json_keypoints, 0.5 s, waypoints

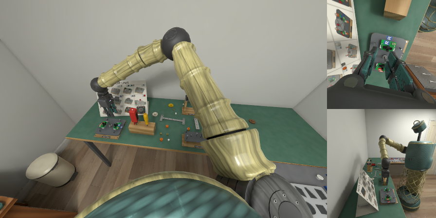R 783 79 156, 0 0 -100, -80 59 0, 30. Base. Head -24 44. Camera 125 -34 725, 66 -30 -69, -41 -91 0
{"arm": {"points": [782.9, 78.5, 275.6, 803.1, 63.9, 155.5, 762.5, 93.8, 155.6]}, "base": [0.0, 0.0, 0.000], "head": [-0.426, 0.766]}

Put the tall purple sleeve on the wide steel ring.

{"arm": {"points": [769.2, -116.5, 307.6, 782.3, -137.8, 187.6, 754.2, -96.1, 187.6]}, "base": [-0.2, 0.0, 0.000]}
